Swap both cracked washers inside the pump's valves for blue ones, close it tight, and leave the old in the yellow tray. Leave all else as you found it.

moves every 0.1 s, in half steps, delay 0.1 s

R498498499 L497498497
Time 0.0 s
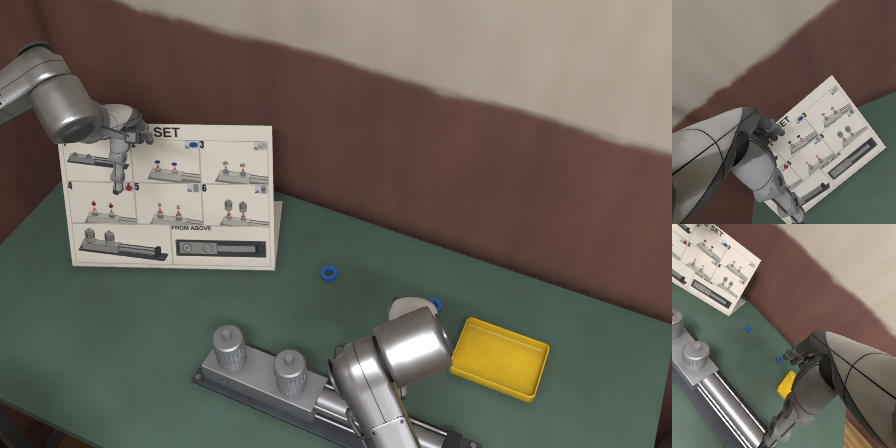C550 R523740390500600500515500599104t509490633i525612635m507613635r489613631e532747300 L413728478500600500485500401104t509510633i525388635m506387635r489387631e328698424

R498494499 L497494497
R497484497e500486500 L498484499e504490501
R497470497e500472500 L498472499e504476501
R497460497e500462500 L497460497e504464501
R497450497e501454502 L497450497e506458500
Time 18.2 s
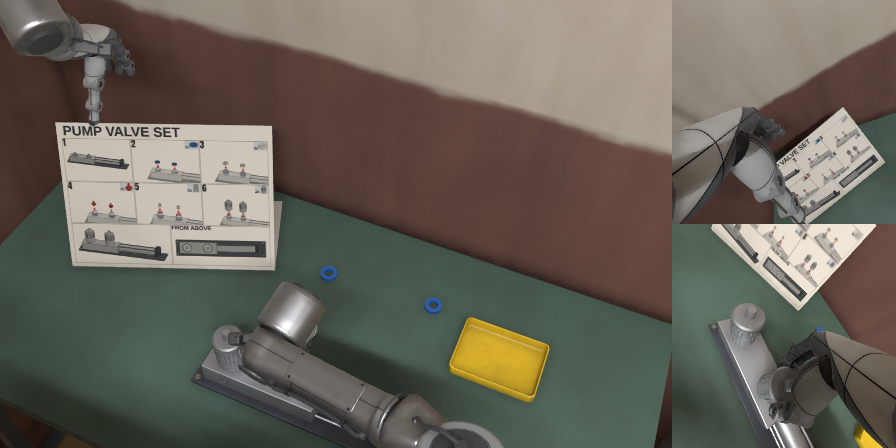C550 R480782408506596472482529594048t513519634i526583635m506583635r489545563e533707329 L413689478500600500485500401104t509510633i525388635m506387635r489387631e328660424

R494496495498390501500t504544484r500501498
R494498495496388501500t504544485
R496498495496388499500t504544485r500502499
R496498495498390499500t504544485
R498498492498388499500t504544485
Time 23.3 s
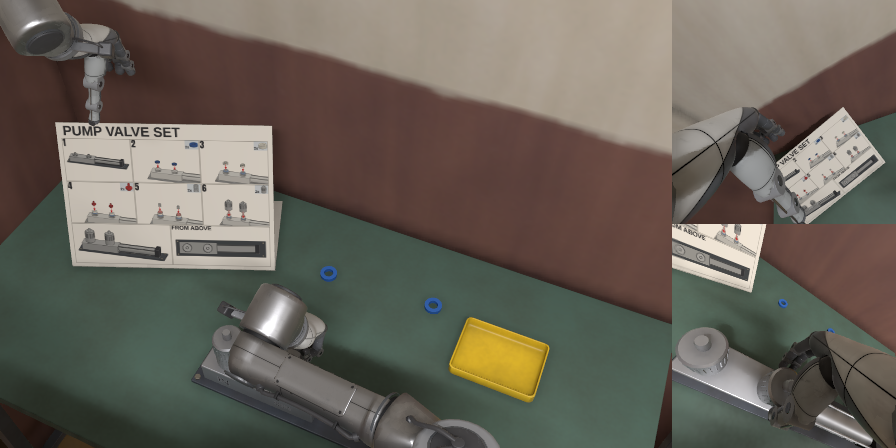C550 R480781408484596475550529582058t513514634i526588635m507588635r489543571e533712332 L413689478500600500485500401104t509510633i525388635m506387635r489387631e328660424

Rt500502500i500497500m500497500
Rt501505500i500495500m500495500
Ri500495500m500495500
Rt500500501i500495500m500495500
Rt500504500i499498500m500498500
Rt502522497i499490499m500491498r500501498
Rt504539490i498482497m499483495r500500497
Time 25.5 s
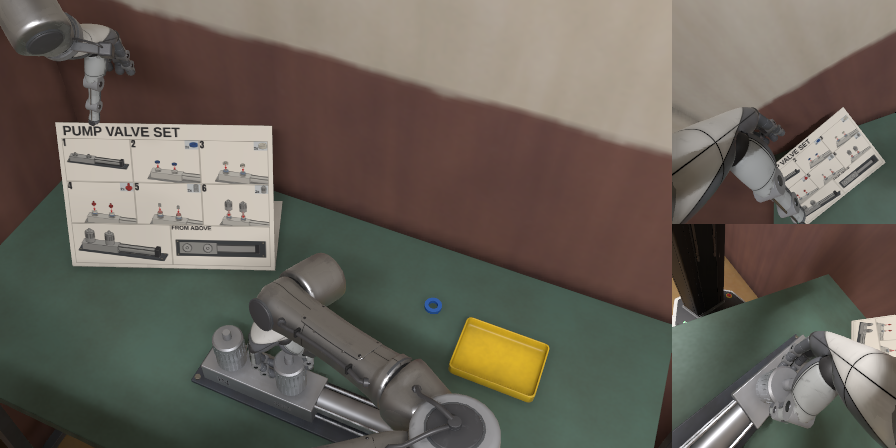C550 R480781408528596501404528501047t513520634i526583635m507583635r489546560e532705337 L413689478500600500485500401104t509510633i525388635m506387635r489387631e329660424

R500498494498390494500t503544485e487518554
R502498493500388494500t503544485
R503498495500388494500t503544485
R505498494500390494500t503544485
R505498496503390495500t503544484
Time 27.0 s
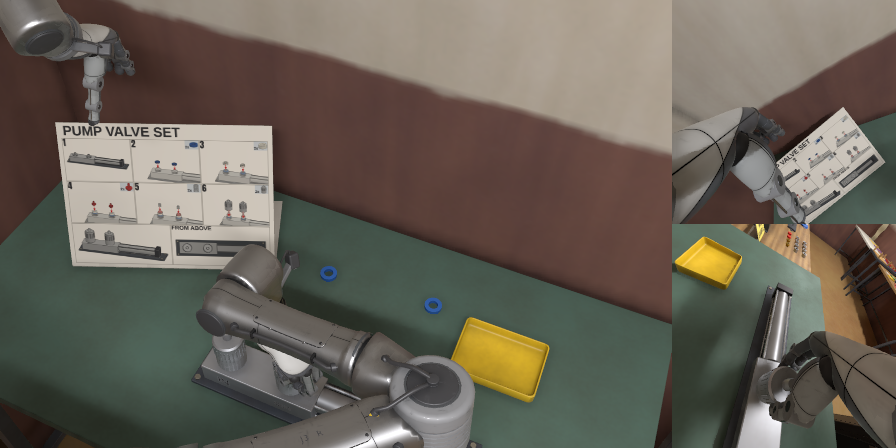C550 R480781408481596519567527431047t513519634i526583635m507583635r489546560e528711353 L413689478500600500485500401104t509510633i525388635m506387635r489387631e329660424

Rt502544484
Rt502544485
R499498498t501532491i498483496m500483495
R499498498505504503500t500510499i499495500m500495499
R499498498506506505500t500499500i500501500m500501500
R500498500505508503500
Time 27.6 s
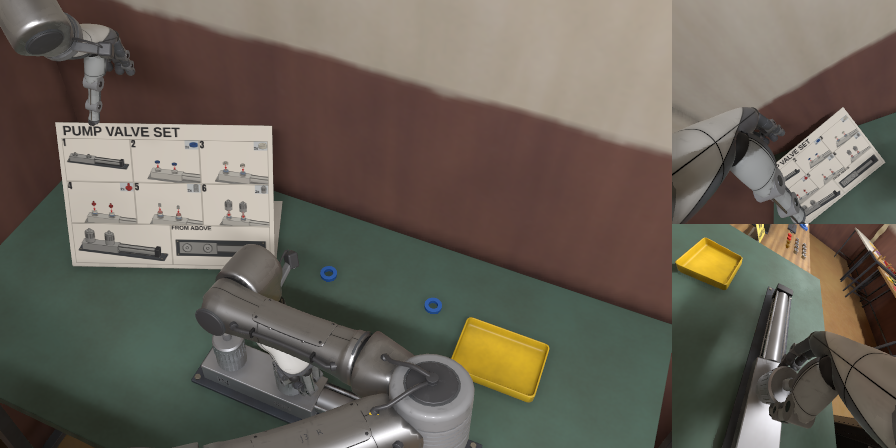C550 R480781408481596519567527431048t513519634i526583635m507583635r489546560e528711353 L413689478500600500485500401104t509510633i525388635m506387635r489387631e329660424

R498498499502514501500t500501500i500501500m500501500
R498498499501530502500t500501500i500501500m500501500
R495498497501552502500t500499500i500503500m500503500
R495498497502580499500t499495499i500506500m500506500r500499504
R493498496500600500500m500506500r500499506
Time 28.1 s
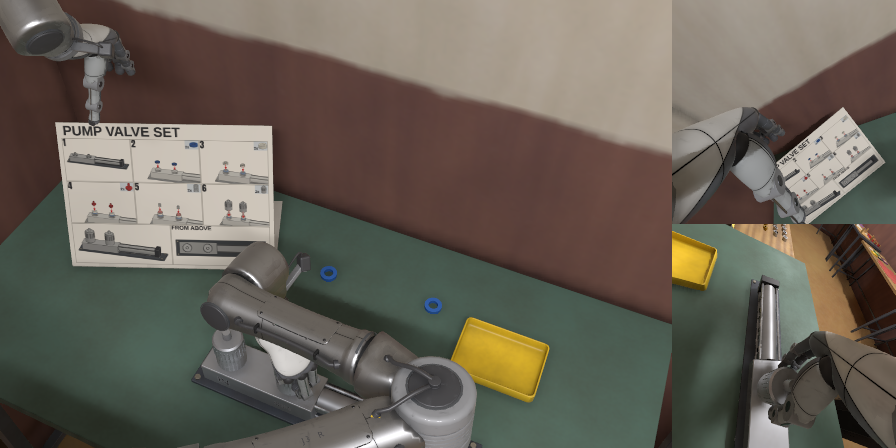C550 R480781408485596525548529417054t513516634i526586635m507586635r489546560e528711352 L413689478500600500485500401104t509510633i525388635m506387635r489387631e329660424

R491498497500608500500t500498500i500502500m500503500r500499506
R493498498500610500500i500499500m500499500r500499506
R494498500501610502500t500502501i500497500m500497500r500499505
R494498500501610502500r500499504e510488472
R494498502501608502500t500501500
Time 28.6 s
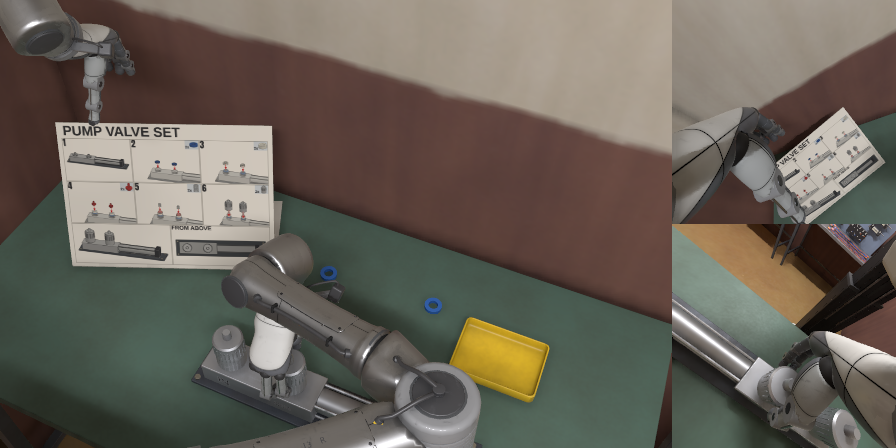C550 R480781408514596526455530416060t512513634i526589636m507590636r489544569e529711349 L413689478500600500485500401104t509510633i525388635m506387635r489387631e328660424

R496498501501608502500
R497498503501610502500
R497498503502610501500
R499496502502608499500
R499498502502608501500
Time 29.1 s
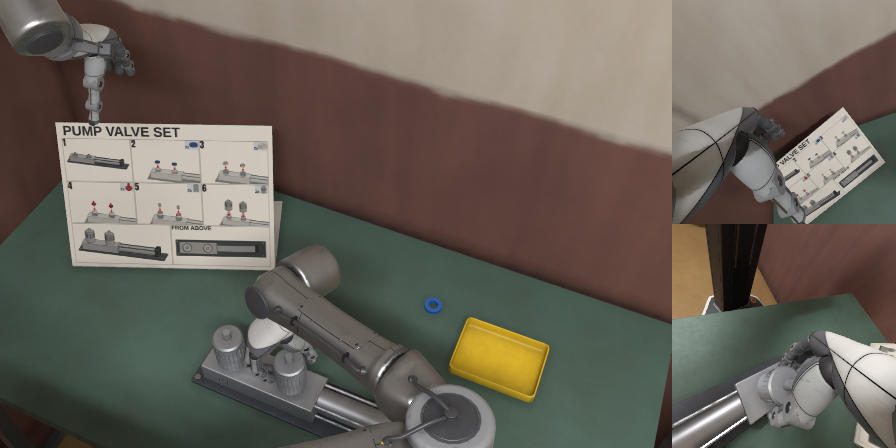C550 R480781408530595500405530497058t513514634i526588636m507588635r489544571e532706339 L413689478500600500485500401104t509510633i525388635m506387635r489387631e328660424

R499498504502610501500
R501498502502608499500
R502498499502608499500e503496476
R502498499502608499500
R502498499502608499500
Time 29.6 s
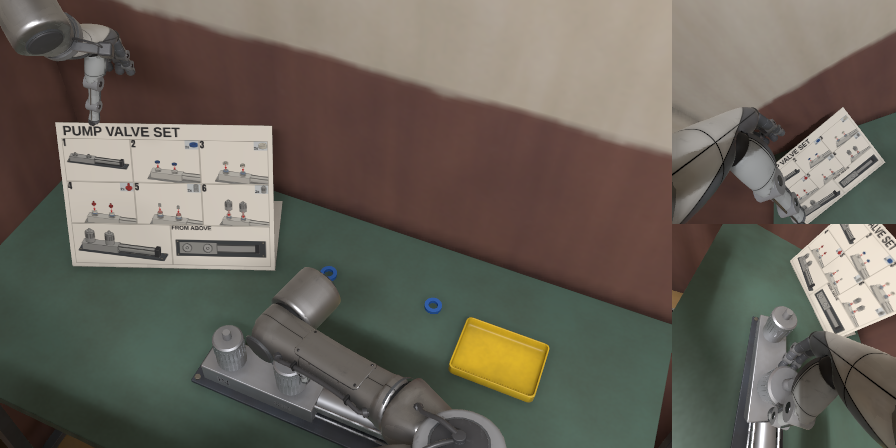C550 R480781408515595474450530581058t513514634i526588636m507588636r489544571e533704330 L413689478500600500485500401104t509510633i525388635m506387635r489387631e328660424

R502500499502610499500
R503500497501610498500
R503498497501598498500
R499498498501558498500
R498498499
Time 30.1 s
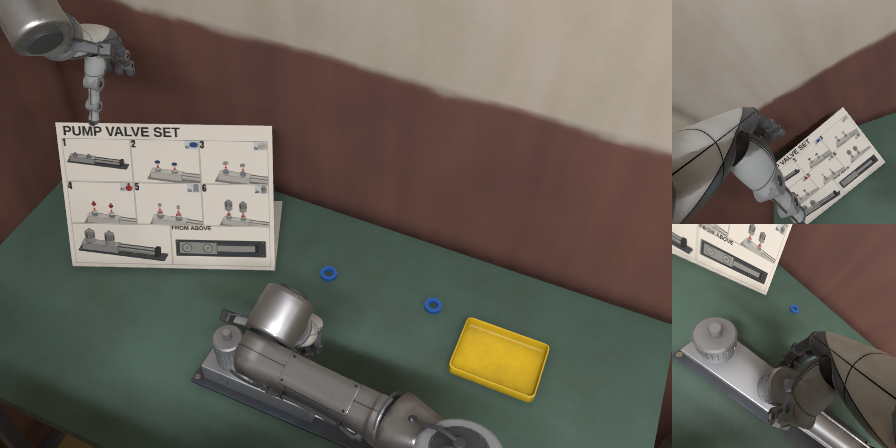C550 R480781408486595474542530585058t513514634i526588636m507588636r489544571e533710331 L413689478500600500485500401104t509510633i525388635m506387635r489387631e328660424

R498498499499502498500
hold
Rt500502500i500498500m500498500
Rt501505500i500495500m500495500
Rm500495500
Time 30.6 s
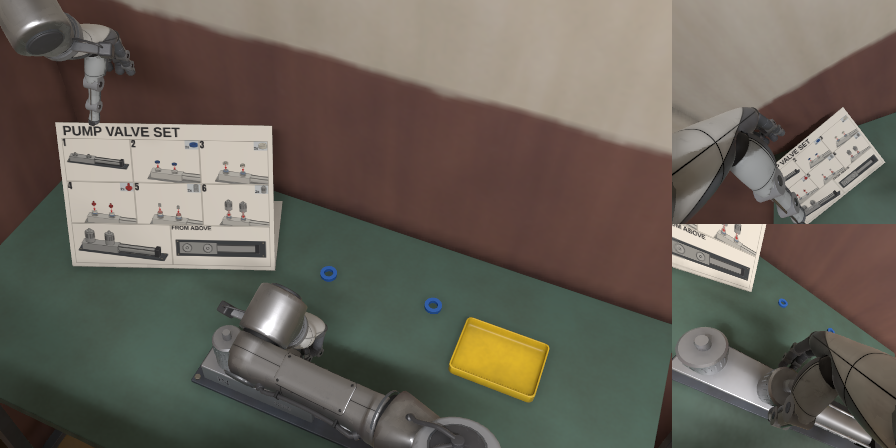C550 R480781408484596475550530582058t513514634i526587636m507588636r489544571e533711332 L413689478500600500485500401104t509510633i525388635m506387635r489387631e328660424

Rt500499500i500495500m500495500
Rt500509499i499495499m500496499
Rt502527495i498487498m500488497r500500498
Rt504543488i498480496m500481494r500500497
Rt505545485i498478495m499479493r500500497
R498496499500494500500t505545484i497476494m499477492r500500497
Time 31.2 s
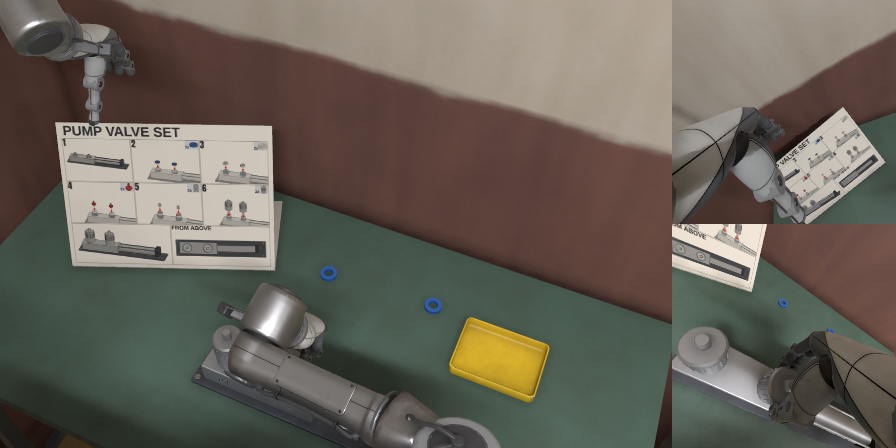C550 R480781408485596475549529582048t513518634i526583635m507584635r489544569e533711332 L413689478500600500485500401104t509510633i525388635m506387635r489387631e328660424

R498496499500474500500t504544485r500500497
R496496501498450501500t504544485m500476492r500500497
R496496499498420501500t504544485r500501497
R494496500498398501500t504544484r500501497
R493496498498392501500t504544484r500501497
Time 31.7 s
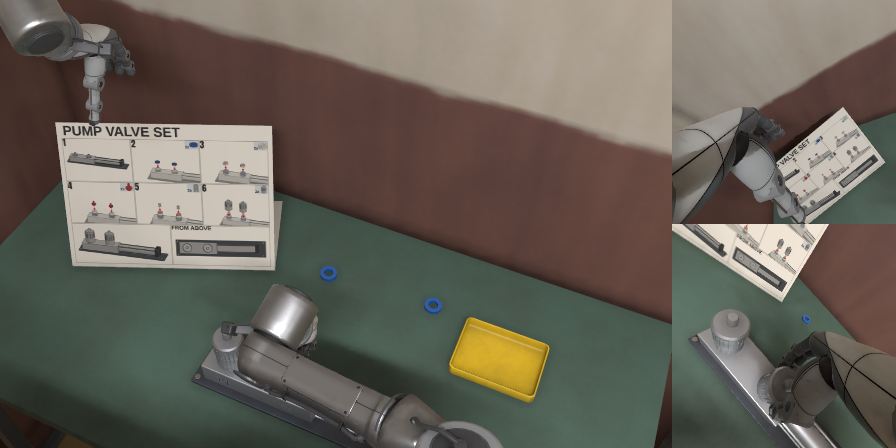C550 R480781408498596471506529596048t513519634i526583635m507584635r489544564e533708329 L413689478500600500485500401104t509510633i525388635m506387635r489387631e328660424

R493496498498390501500t504544484r500501497
R494496495498388501500t504544484
R494496495498388501500t504544484r500501499
R494496495498390499500t504543485e494504542
R496496495497388497500t504543485
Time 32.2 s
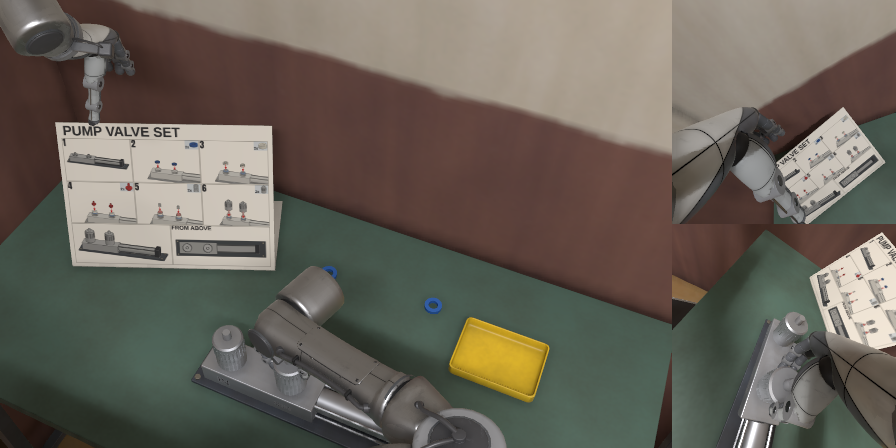C550 R480781408524596485420528553048t513519634i526583635m507584635r489546561e533703331 L413689478500600500485500401104t509510633i525388635m506387635r489387631e328660424

R496496495497388497500t504544485
R498496494498390499500t504544485
R498496494497388497500t504544484
R500496494499388496500t503543485
R500496494501388496500t503543485e487514548
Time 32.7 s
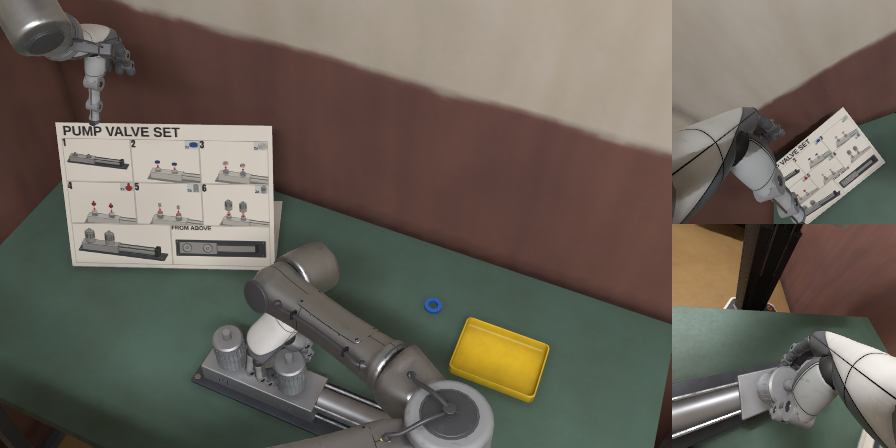C550 R480781408524596514415528456048t513519634i526583635m507584635r489546560e531707342 L413689478500600500485500401104t509510633i525388635m506387635r489387631e329660424

R501496496501390496500t503543485
R503496497501390496500t503544484
R503496497501388496500t503544485
R503496497503388497500t503544485
R504496499504390499500t503544484
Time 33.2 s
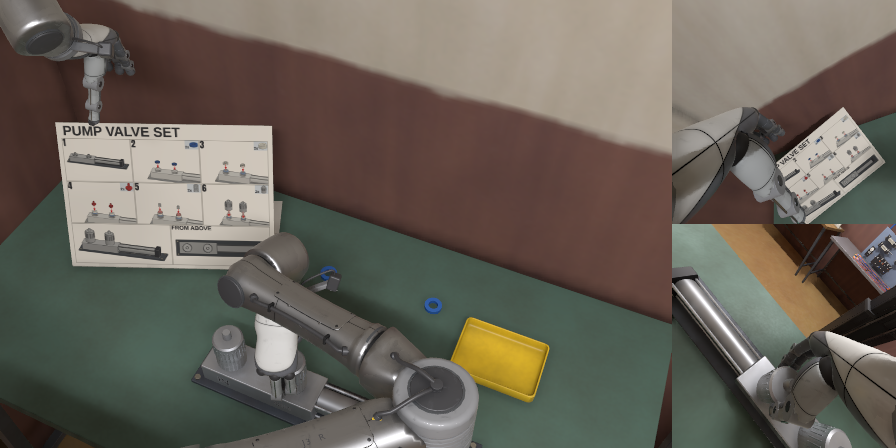C550 R480781408500596528497528404048t513519634i526583635m507584635r489546560e529711351 L413689478500600500485500401104t509510633i525388635m506387635r489387631e329660424

R502496499504390499500t503544484e496500507
R502496501504400499500t503544484
R500496500504442499500t503544484
R499496498504482499500t503544484i498476494
R498496499504498501500t503544484
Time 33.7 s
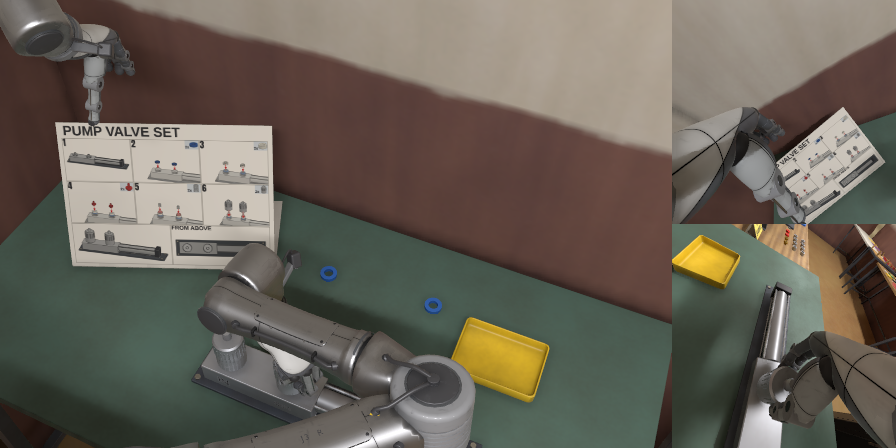C550 R480781408480596519566527430048t513519634i526583635m507583635r489546560e528711353 L413689478500600500485500401104t509510633i525388635m506387635r489387631e328659424

Rt503544484
R499496498t501532492i498483497m499483496
Rt500510499i499495500m500495499
R499496498503502503500t500499500i500501500m500501500
R498498499503506503500
R498498499502514501500i500501500
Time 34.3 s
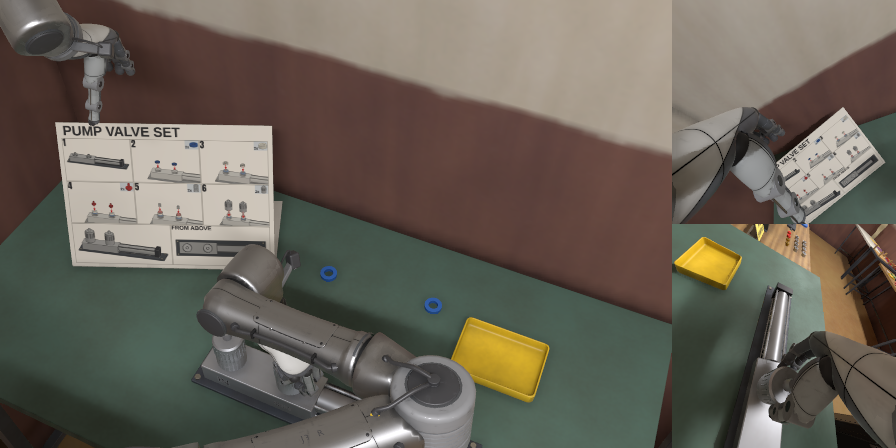C550 R480781408480596520566528431050t513517634i527584636m507585635r489546560e528711352 L413689478500600500485500401104t509510633i525388635m506387635r489387631e328659424

R497498497501530502500t500500499m500501500
R495498497501552502500t500498500i500503500m500503500
R493498498500580500500t499494500i499506500m500506500r500499503
R493498496500600500500t499496500i499506500m500505500r500498506
R493498496500608500500t500499500i499503500m500502500r500497507
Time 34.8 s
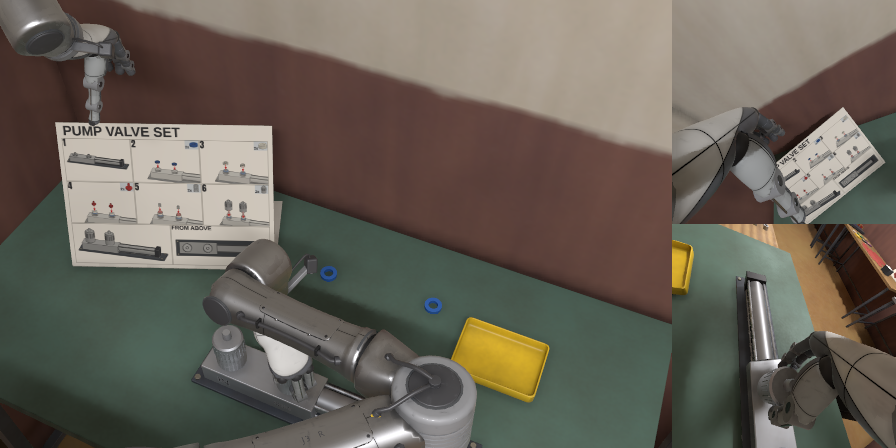C550 R480781408490596527533529410058t513514634i527588636m507589635r489546561e528711352 L413689478500600500485500401104t509510633i525388635m506387635r489387631e328659424

R493498498500610500500i500499500m500498500r500499506
R494498500500610500500i500497500m500497500r500500505e509488481
R494498500501608502500t500501500r500500503
R494496502501608502500
R496496501501608502500r500500501
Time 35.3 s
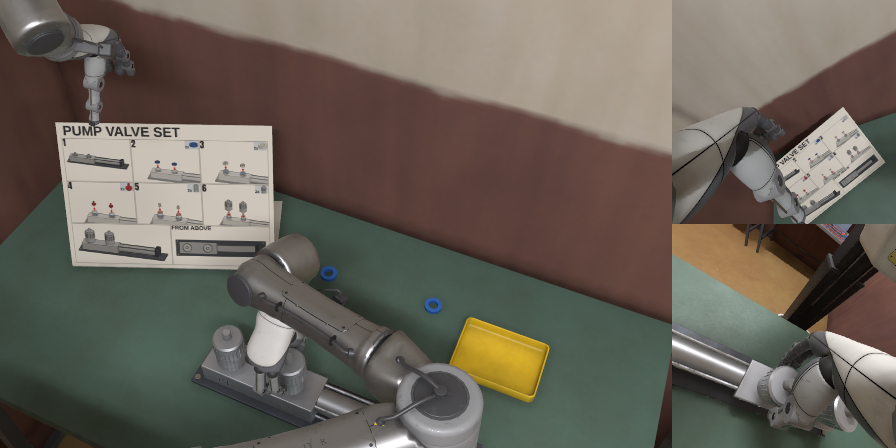C550 R479781408519596522439530427059t512513634i526589636m507589635r489544571e530709348 L413689478500600500485500401104t509510633i525388635m506387635r489387631e329660424

R497498503501610502500
R497498503502610499500
R499498502502610499500
R501498502502608501500
R501498502502608501500
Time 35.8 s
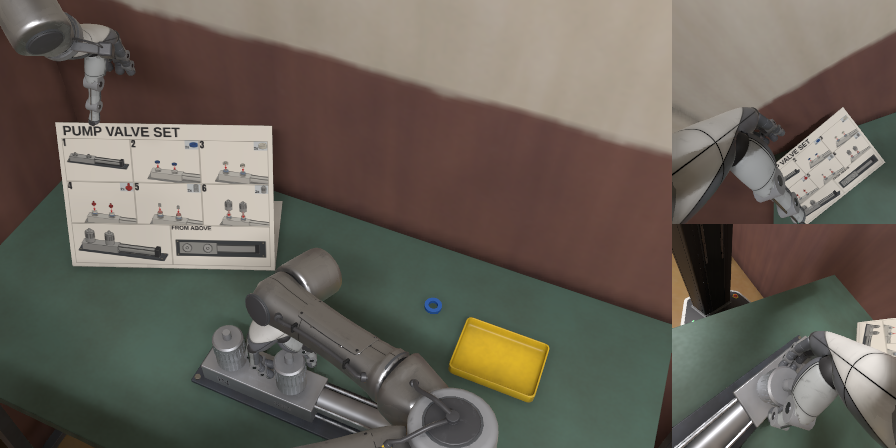C550 R480781408530595494406530517059t512513634i526588636m507588635r489544571e532705337 L413689478500600500485500401104t509510633i525388635m506387635r489387631e329660424

R501498502502608499500
R502500499502608499500
R502500499502608499500
R504498499502608499500
R504498499501610498500
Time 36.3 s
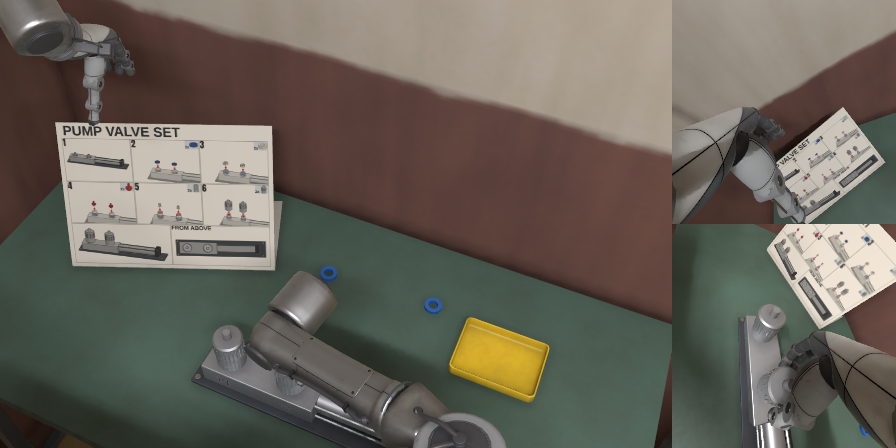C550 R480781408510595471467530590059t512513634i526588636m507588635r489544571e533704329 L413689478500600500485500401104t509510633i525388635m506387635r489387631e329660424

R501498498501610498500e502528520
R501500498501598498500
R501498498501558498500
hold
hold
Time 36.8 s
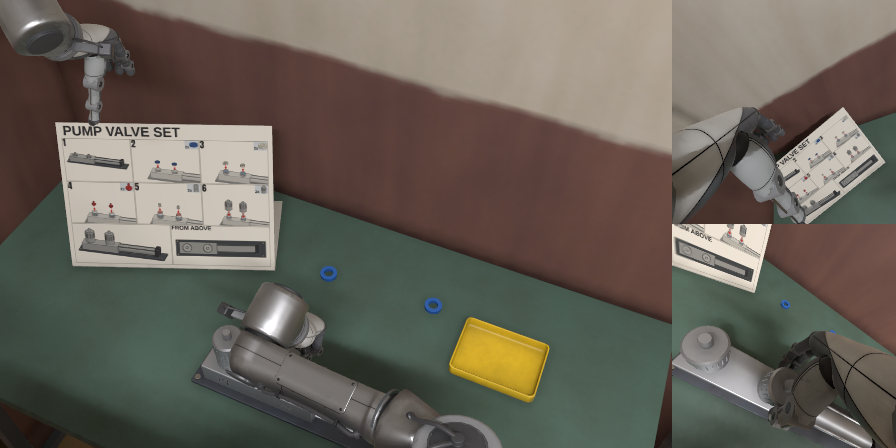C550 R480781408484595475549530582059t512513634i526588636m507588635r489544571e533710332 L413689478500600500485500401104t509510633i525388635m506387635r489387631e328660424

hold
Rt501504500i500496500m500496500
Rt501505500i500495500m500495500
Ri500495500m500495500
Rt500499500i500499500m500495500
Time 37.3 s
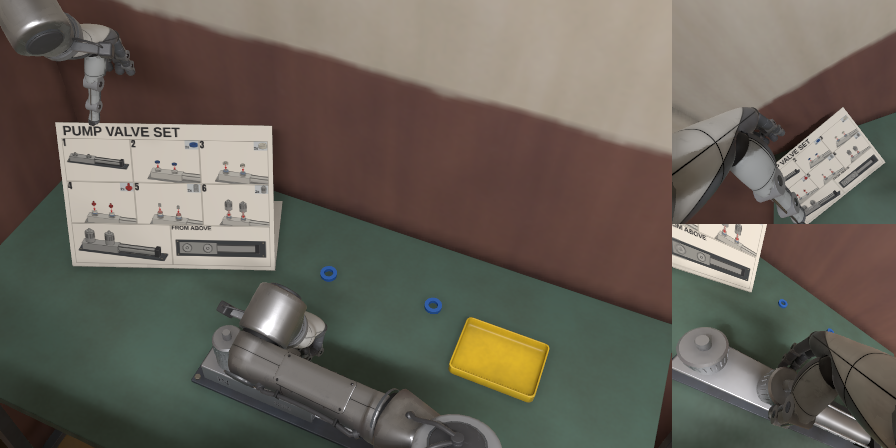C550 R480781408485596475549529582052t513516634i526585636m507585636r489544571e533710332 L413689478500600500485500401104t509510633i525388635m506387635r489387631e328660424

Rt500510499i499495499m500495499r500500499
Rt502528495i498487498m499488497r500500497
Rt504543487i498479495m499481493
Rt504544486i498478495m499479493r500500497
R498498499500486500500t504544485i498476494m500477492r500500497
R496498499498464501500t504544485r500500497
R494498500496434501500t504544485r500500497
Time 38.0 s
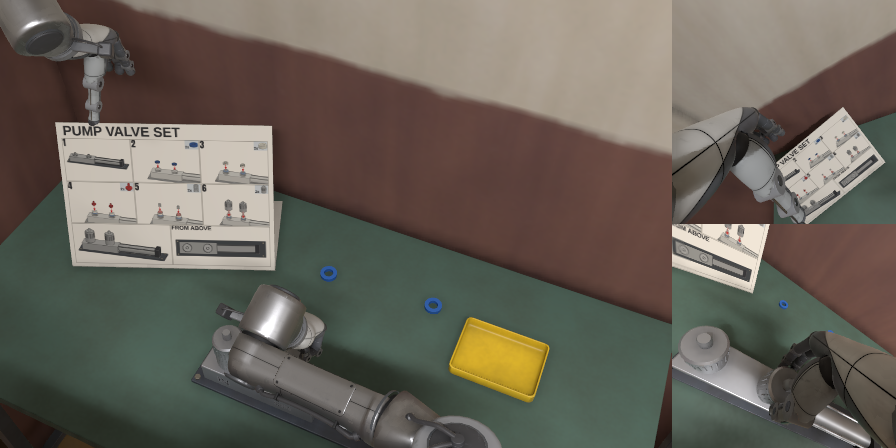C550 R480781408486596475546528584048t513519634i526583635m506583635r489544567e533710332 L413689478500600500485500401104t509510633i525388635m506387635r489387631e329660424

R494498500496408501500t504544485r500501497
R493498498498394501500t504544485r500501497
R493498498498390501500t504544485r500501497
R493498496496390501500t504544485
R494498495496390501500t504544485r500501498
